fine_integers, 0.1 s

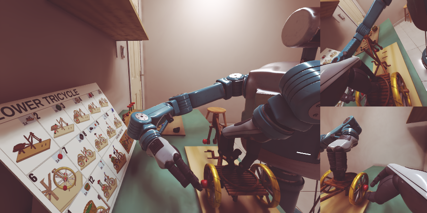R 657 -136 863, -31 68 -66, 69 64 34, 9, tips 15 30 125, 15 64 126, 6 43 74. L 579 -75 891, 0 -1 -100, 29 96 0, 0, tips 15 -38 124, 16 -57 125, 6 -44 74. Base. Camera 923 10 1121, -69 -67 -25, -69 72 -1
65703,-13648,86251,-8087,-23002,-7972,859,1538,2980,12463,1527,6366,12605,588,4312,7354,57856,-7534,89123,4612,31018,-91,0,1506,-3799,12442,1592,-5701,12536,618,-4352,7426,0,0,0

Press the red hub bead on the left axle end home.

65857,-13693,86088,-8093,-22979,-7963,176,1535,3480,12459,1624,5676,12599,573,4326,7353,57989,-7490,87516,4606,31081,-3,278,1605,-3565,12469,1499,-6186,12688,616,-4359,7364,16,-2,0
